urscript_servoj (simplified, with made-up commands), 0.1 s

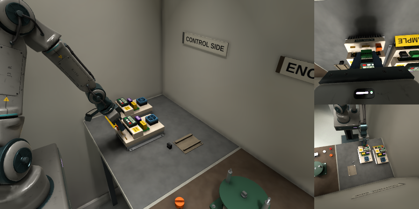R joints -60 29 -30 132 37 5 -5, 450 211 97, 37 3 -93, -8 100 0, 33. Torso joints 590. Camera 246 -512 670, 42 74 -53, 86 -50 -2
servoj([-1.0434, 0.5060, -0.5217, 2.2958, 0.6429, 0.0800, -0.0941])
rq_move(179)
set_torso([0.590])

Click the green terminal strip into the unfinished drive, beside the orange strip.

servoj([-0.9988, 0.5275, -0.4699, 2.2993, 0.6572, 0.0426, -0.0909])
rq_move(255)
